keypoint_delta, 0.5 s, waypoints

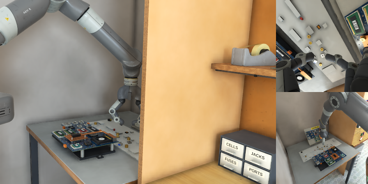R -24 361 1180, -1 100 0, 100 1 -5, 32, tips 0 -36 160, 30 124 157, 0 20 160, -30 125 157. Base. Camera 437, 1 18 98, 100 -4 0

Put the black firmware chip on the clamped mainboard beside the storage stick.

R497510522516501510482501494t500513498i500500501m500497500r500500500 B500500500
